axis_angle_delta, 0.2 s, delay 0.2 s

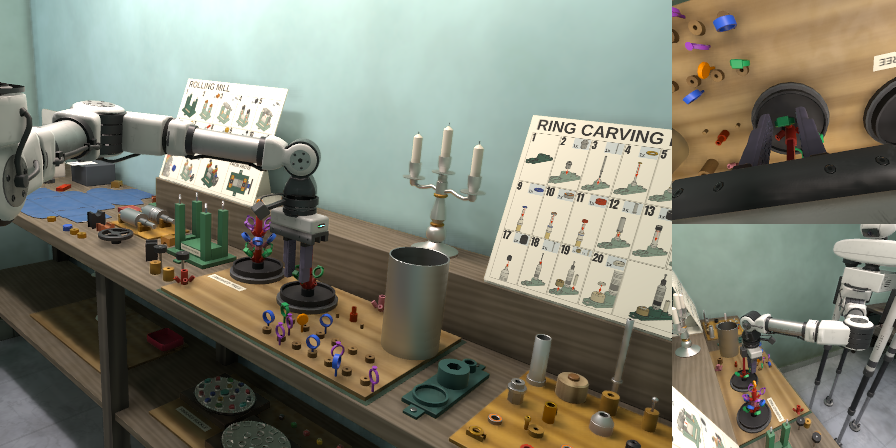R 761 -78 78, -1 -2 -100, 10 99 -2, 29. Camera -34 -705 461, 80 54 -27, 58 -81 7

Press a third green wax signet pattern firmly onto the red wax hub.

position: -1.8 -1.1 1.5; rotation: 0.43 -0.72 0.54 1.7
